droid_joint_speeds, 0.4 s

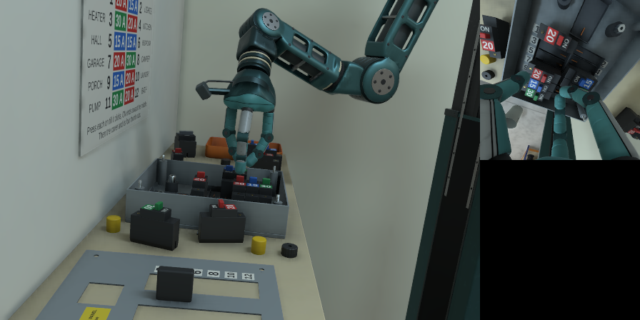R joints -10 14 100 36 -94 124, 464 134 104, 0 0 -100, -25 -97 0, 37, tips 0 -63 152, 7 4 153, -8 4 153. Torso joints 800. Base. Camera 605 980 300, -15 -96 -23, -99 13 10

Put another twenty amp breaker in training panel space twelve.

[0.27, -0.32, 0.43, -0.18, 0.13, 0.42, 0.76, 0.000, 0.003, 0.000, 0.000, 0.000, 0.000, 0.000, 0.000, 0.000, 0.000, 0.000, 0.000, 0.000]
